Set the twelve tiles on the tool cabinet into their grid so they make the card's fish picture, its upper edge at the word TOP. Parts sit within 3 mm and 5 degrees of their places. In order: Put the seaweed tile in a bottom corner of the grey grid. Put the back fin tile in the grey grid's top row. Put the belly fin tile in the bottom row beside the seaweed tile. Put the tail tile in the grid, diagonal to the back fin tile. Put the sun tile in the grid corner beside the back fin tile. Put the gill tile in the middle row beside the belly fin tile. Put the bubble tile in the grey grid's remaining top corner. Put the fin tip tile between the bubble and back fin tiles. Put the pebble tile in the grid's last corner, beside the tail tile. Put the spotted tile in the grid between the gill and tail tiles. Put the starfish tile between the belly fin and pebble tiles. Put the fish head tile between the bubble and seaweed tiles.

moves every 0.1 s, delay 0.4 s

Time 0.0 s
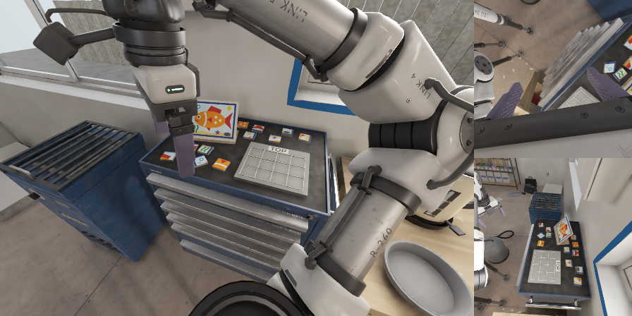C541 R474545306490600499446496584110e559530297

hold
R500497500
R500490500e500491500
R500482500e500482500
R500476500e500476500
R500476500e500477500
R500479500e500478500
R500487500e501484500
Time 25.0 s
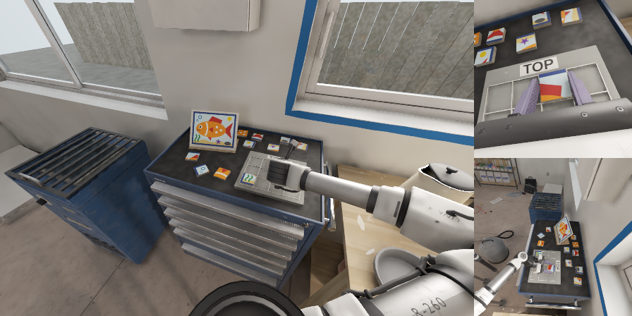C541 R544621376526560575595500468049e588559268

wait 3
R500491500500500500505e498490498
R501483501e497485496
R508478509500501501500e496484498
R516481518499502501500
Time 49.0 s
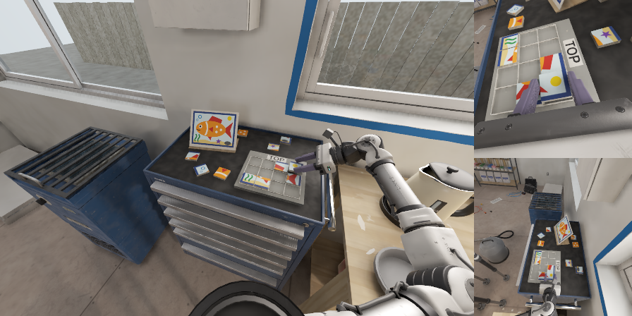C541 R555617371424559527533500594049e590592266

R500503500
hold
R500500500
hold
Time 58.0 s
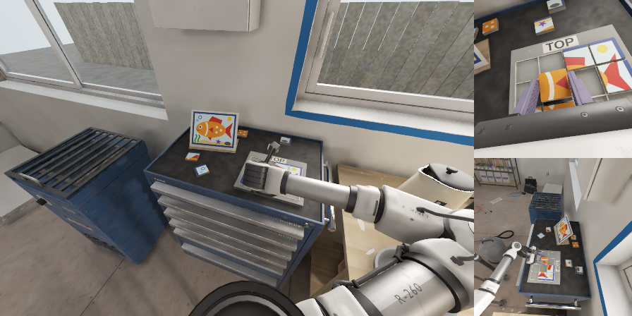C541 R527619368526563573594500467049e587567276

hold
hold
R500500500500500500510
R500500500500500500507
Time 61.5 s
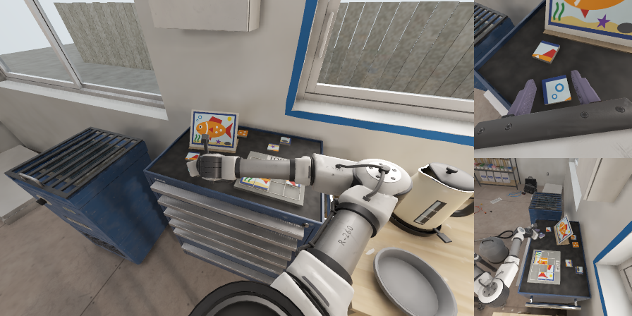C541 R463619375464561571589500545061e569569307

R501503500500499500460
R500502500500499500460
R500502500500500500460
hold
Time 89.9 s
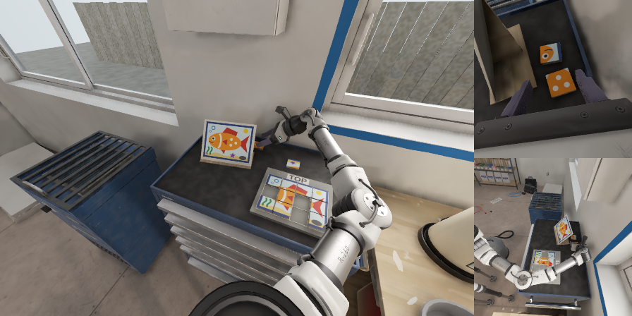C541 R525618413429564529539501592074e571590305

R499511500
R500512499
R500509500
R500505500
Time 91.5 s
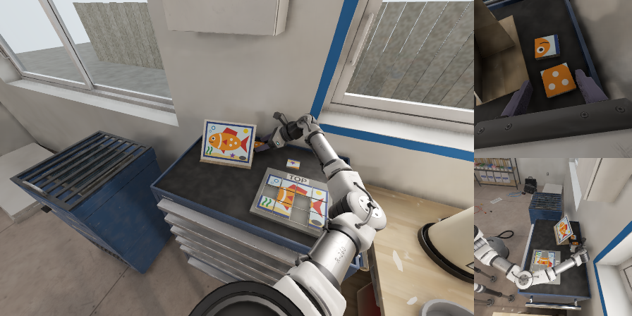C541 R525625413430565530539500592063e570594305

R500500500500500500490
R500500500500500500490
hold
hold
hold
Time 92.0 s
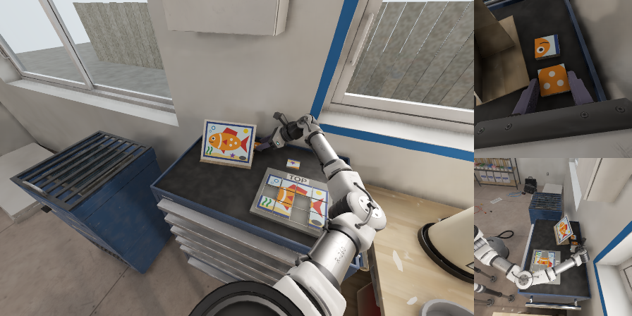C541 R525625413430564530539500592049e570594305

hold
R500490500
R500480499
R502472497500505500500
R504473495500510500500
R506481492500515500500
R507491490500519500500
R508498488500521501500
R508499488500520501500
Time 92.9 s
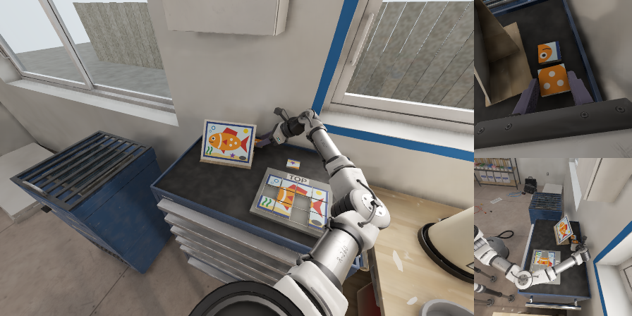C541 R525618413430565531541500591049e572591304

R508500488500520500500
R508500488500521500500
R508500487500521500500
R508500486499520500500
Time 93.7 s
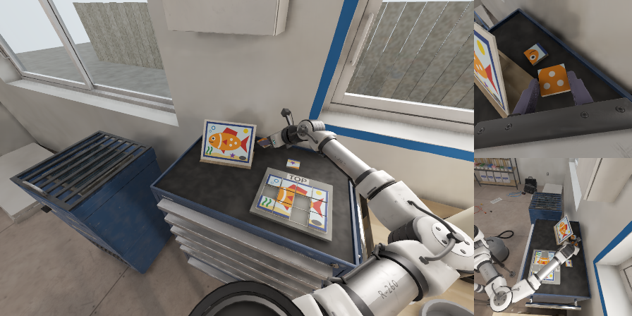C541 R531613404457564564583500556049e586580281

R508500485499522500500
R508500485500522500500
R508499484500521500500
R508500484500521500500
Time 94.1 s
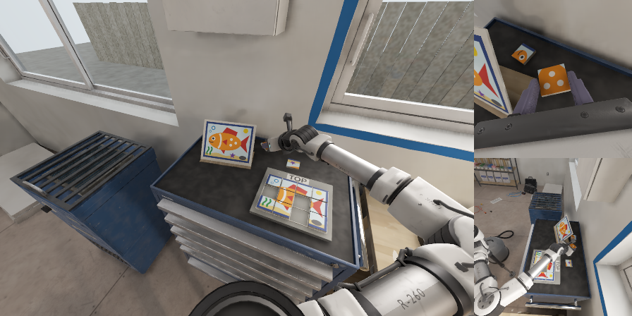C541 R534613398477564573595499531049e588567274

R507500483500521500500
R506500483500521500500
R507500482500521500500
R507500482500521500500
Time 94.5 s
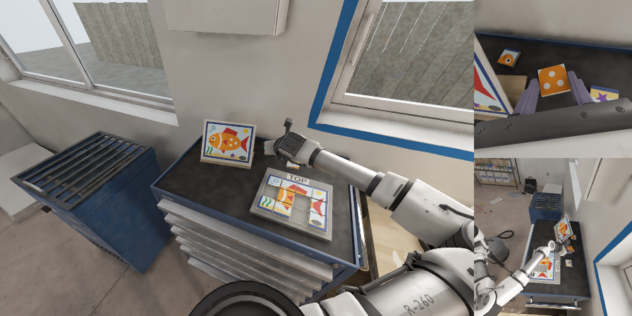C541 R537613392499564577600500502049e588566272

R507500481500521500500
R506501481500521500500
R506501481500521500500
R505501480500521500500
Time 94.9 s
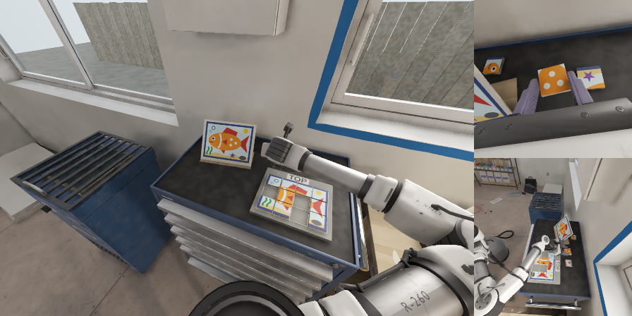C541 R540613385521564574596500472049e588566274

R506500480499521500500
R506500479499521500500e492495516
R505500479499521500500e490483515
R505500479500520500500e486472514
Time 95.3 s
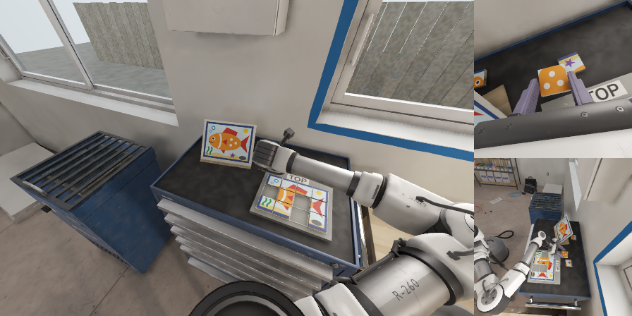C541 R543613376544564563582500442049e585566281

R505499479500520500500e486470512
R505500477500521500500e486475512
R505501477499521500500e488482511
R504500477499521500500e490488510
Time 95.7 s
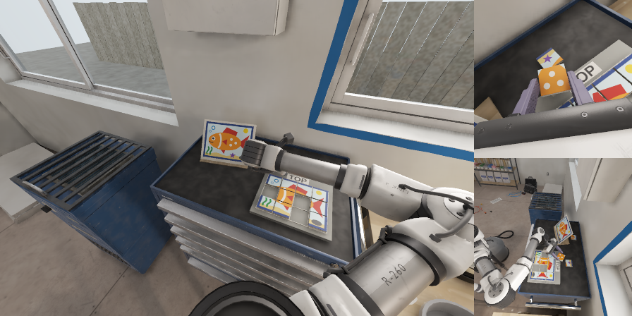C541 R545613368559564549564500423049e583563285

R504500477500521500500e490486508
R504500477500521500500e491487506
R505500476500521500500e493489504
R504500476499520500500e492487503
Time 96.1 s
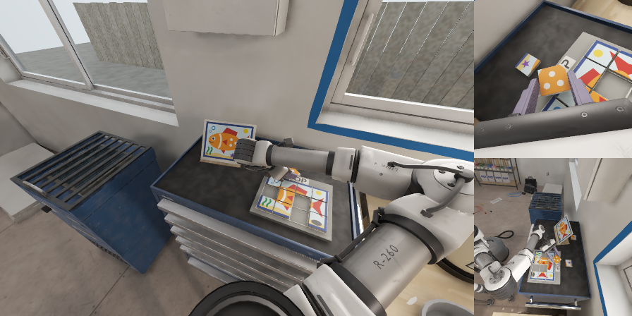C541 R548613358572564527536500407049e576552291

R504500476500520500500e494489502
R503500476500521500500e494488500
R503501477500521500500e494488500
R502503480500520500500e496494501
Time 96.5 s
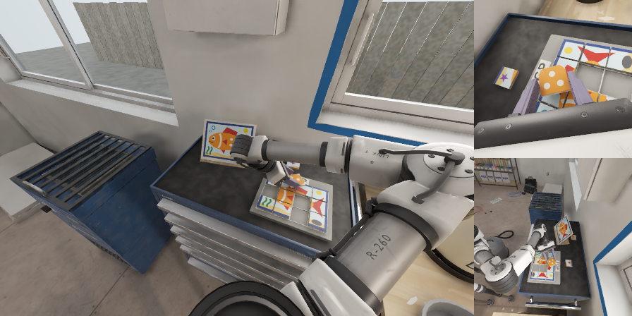C541 R550613350576564508510500401049e574548292

R502509484500518500500e500503503
R501514490499514500500e499503505
R501511495499508500500e497501505
hold
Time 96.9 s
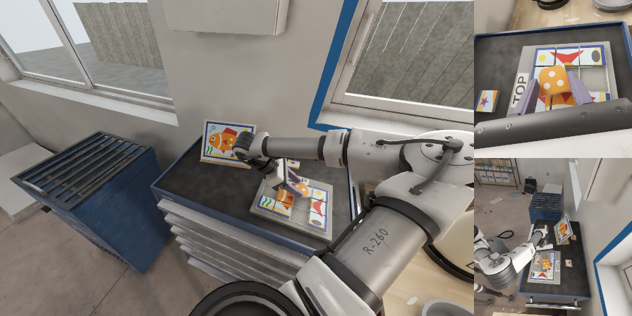C541 R551613340575564486481501402049e571543293

hold
hold
hold
R501502500500501500500
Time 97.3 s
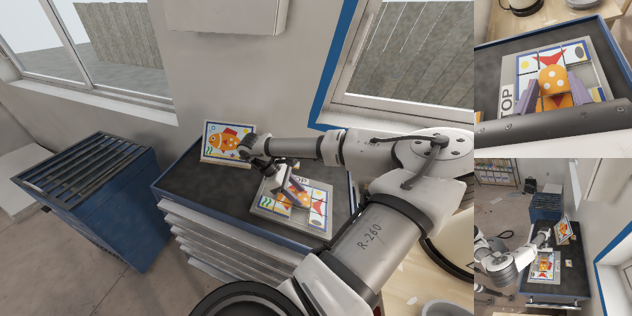C541 R552618335571564470461500408049e570543294

R503503500500502500500
R502505500500502500500
R501506500
R500505500
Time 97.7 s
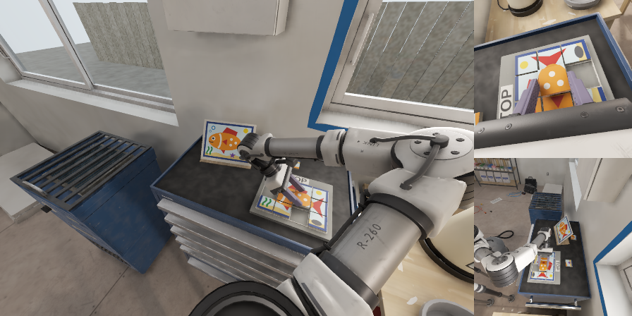C541 R552617335571564470461500408049e570543294

R500503500
hold
hold
R500500500500500500510
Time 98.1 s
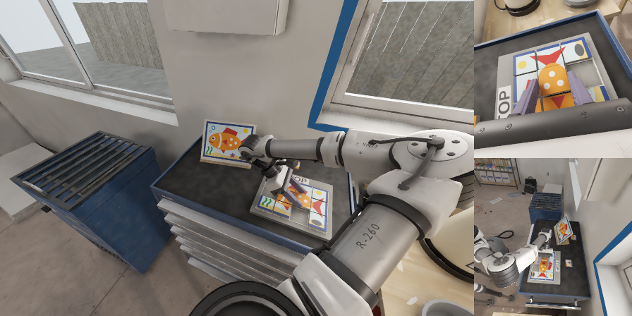C541 R553620335570564469459500409049e570544295

R500500500500500500507
hold
hold
hold
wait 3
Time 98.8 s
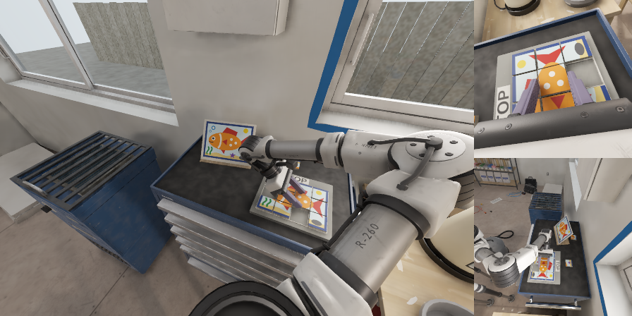C541 R553620335570564469459500409049e571545295

hold
hold
R500491500500500500505
R500483502
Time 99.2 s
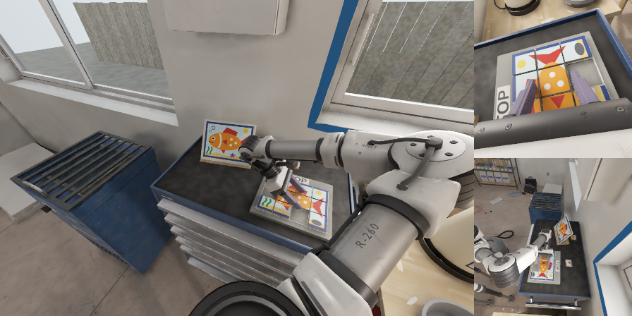C541 R553620335570564469459500409056e571545295

R502482511501500502500
R504487523502499503500
R507493536502499505500
R508497545502499505500
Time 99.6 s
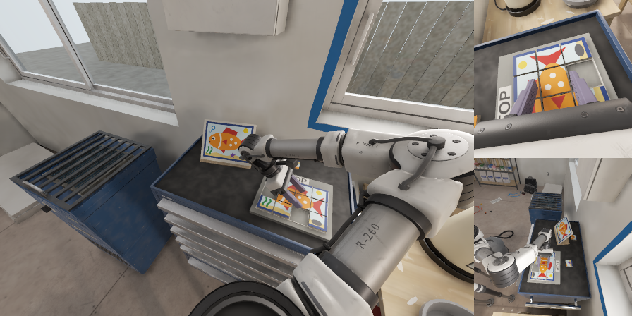C541 R553618335570564469459500409056e570544295

R509500550503499506500
R509501551503498506500
R509501551503498506500
R508501550503498506500
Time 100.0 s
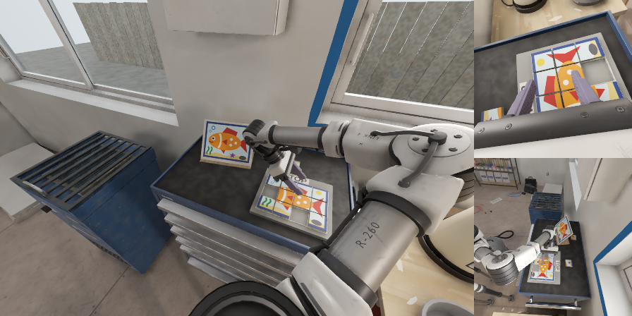C541 R555613346567568471460500408061e569542295

R508504546503498507500
R507507541503498506500
R506512531503499505500
R504515521503499504500
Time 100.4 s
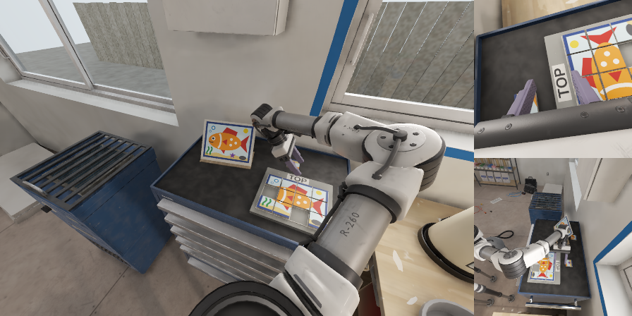C541 R558613367562574474462500408061e565547303

R502512510
R500505504
hold
hold
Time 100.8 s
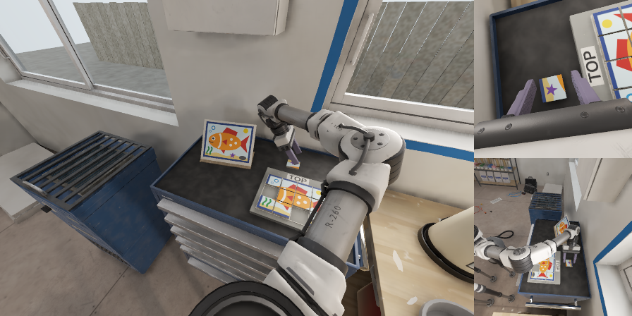C541 R561616381556580478463500407061e561553311

R500507499
R499513499500499500500
R499515499
R499510500
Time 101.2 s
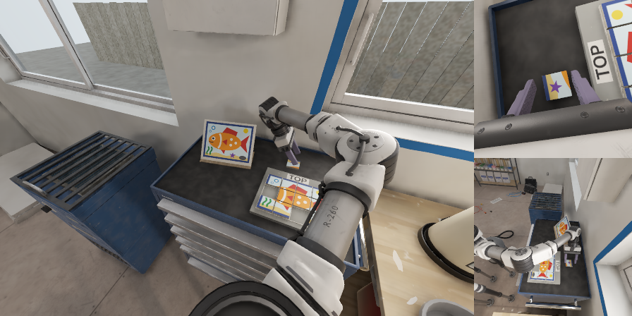C541 R561618383555581479463500407061e560555312

R500506500
R500503500500500500460
R500502500500500500460
R500501500500500500460
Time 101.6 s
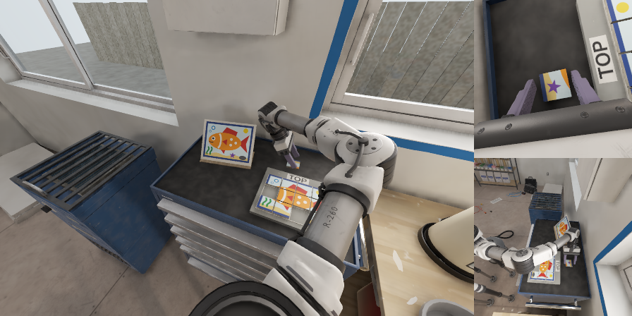C541 R561623383555581479464500407061e561556312

hold
R500500500500500500460
R500500500500500500490
R500500500500500500490
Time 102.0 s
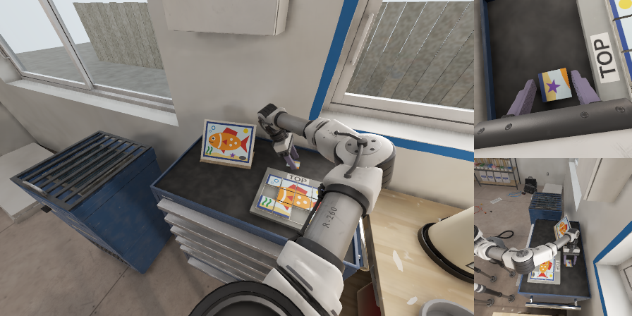C541 R561624383555581479464500407061e561557312

R500500500500500500490
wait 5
R500491500
R500481499500499500500
R499473497500495500500
R499472494500490500500
R499482490500485500500
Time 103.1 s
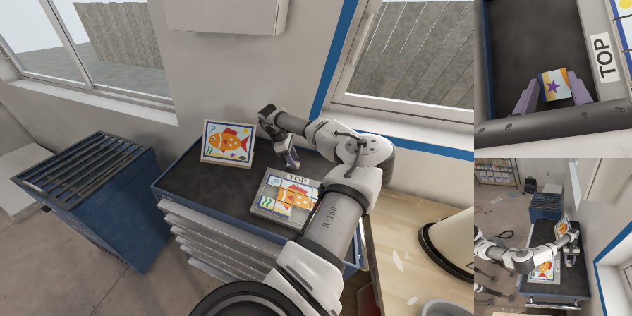C541 R561624383555581479464500407049e561557312

R499493488500481500500
R498499487500480500500
R498500487500480500500
R497500487500480500500
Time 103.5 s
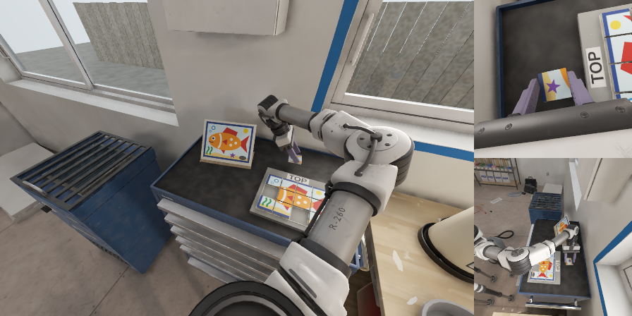C541 R560614381557581485474500404049e562551309

R498501487500480500500e520503475
R498500487500480500500e523511474
R498500487500480500500e521510473
R497500487500479500500e519511473
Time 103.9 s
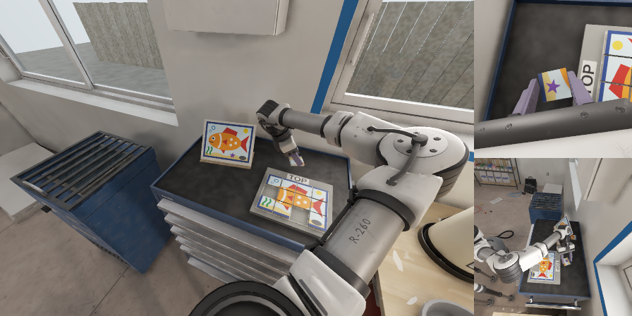C541 R560613376559581502502500400049e568546299

R497500487500480500500e519513472
R498500487500480500500e517509470
R498500487500480500500
R497500487500479500500
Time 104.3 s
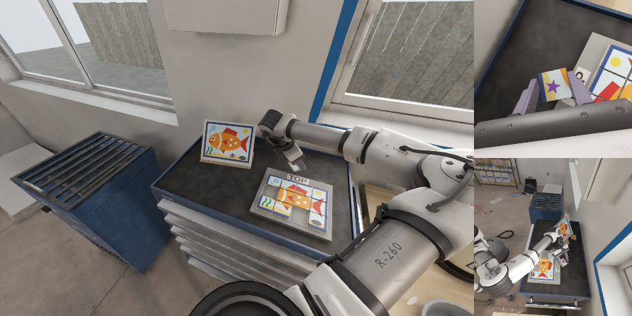C541 R558613371556581518531500405049e576548288

R497500487500480500500
R497500487500480500500
R497500487500480500500
R497500487500479500500
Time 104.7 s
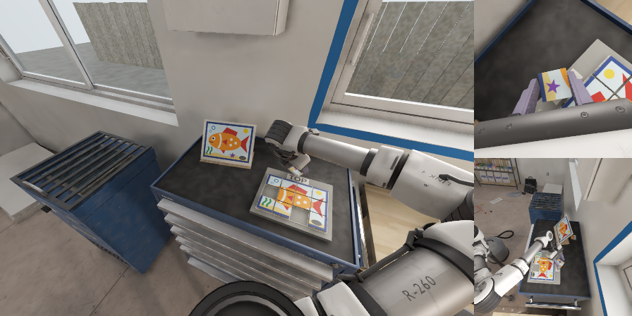C541 R557614365548581534557500418049e583551276

R497501486500479500500
R497500486500480500500
R496500486500480500500
R496500487500480500500e502506465
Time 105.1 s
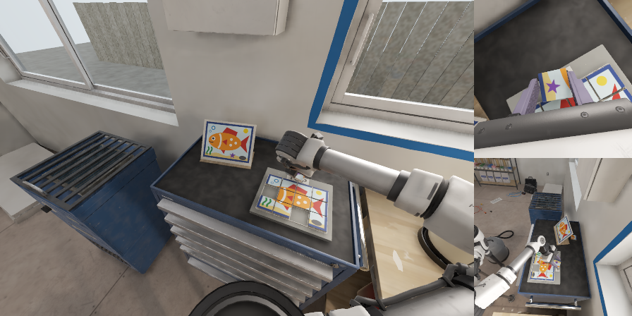C541 R556613360537581546578500437049e587552262

R496500487500479500500e501507465
R497500486500479500500e499507467
R496500485500479500500
R496500485500480500500
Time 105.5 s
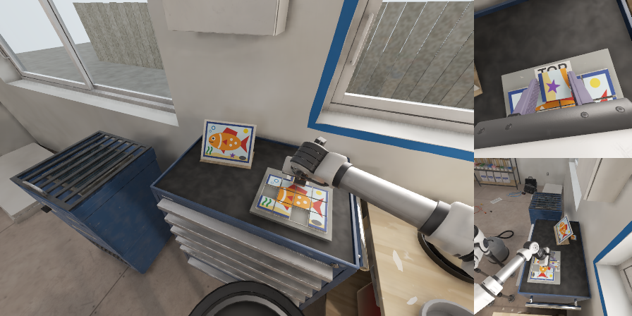C541 R554613353520581556594500466049e590556244

R496500486500480500500
R496500486500479500500
R497500486500479500500
R496500485500479500500
